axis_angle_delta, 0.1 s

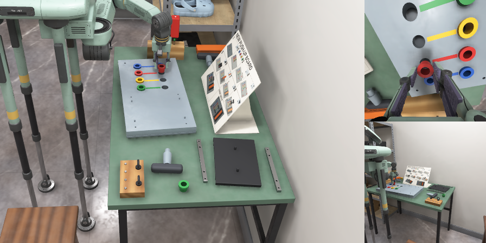R 513 113 88, 3 14 -99, -98 18 0, 37. Base. Camera 376 -1622 1197, 11 76 -64, 99 -10 6

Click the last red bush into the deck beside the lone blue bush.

position: 0.1 -0.1 -0.2; gripper: 2.4
base: 0.0 0.0 0.0
